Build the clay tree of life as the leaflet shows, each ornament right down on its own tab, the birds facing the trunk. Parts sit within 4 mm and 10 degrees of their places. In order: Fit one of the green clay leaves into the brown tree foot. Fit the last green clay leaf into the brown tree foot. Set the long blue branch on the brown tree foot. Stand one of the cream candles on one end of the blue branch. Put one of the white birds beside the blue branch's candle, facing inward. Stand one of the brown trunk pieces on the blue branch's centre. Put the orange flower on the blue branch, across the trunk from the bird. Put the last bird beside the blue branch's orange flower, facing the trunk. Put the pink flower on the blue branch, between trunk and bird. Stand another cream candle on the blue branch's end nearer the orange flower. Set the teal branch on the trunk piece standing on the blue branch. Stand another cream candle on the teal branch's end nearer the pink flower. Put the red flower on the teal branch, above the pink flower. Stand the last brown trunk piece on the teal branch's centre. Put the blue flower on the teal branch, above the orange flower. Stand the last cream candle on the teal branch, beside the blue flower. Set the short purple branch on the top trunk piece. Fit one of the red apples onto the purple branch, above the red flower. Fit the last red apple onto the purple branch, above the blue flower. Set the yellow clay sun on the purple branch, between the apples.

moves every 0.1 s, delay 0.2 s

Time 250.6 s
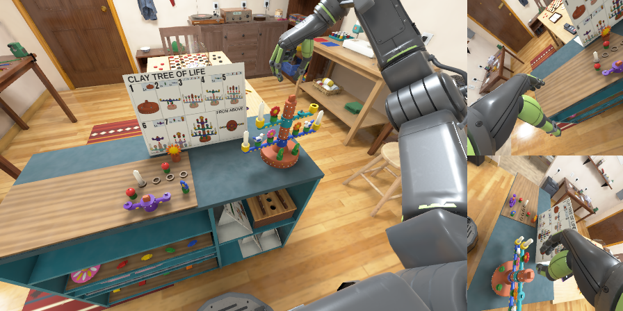C544 R534553381501600501400501504026t515527624i523567625m506568625r490540565l478539559e583543325 L378568286500600500531500405096t515512623i521394624m504394625r487393622l472396602e371553196

R452530473499487501500t500498501
R452530473500487501500
R454529474500487501500e484515506
R453529474500487500500
R453529474500488500500
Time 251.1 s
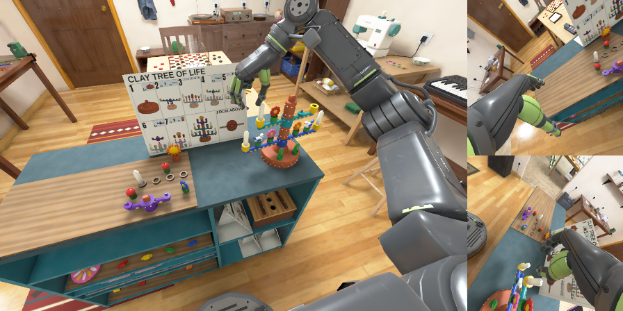C544 R505569365501600501402501478031t515523624i523569625m506570625r490540566l478539560e575554329 L378568286500600500531500405096t515512623i521394624m504394625r487393622l472396602e371553196

R453529474500488501500
R454529474500487501500
R455531474500487500500e466513504
R456533475500488500500e465513502
R460535478500488501500e466515500
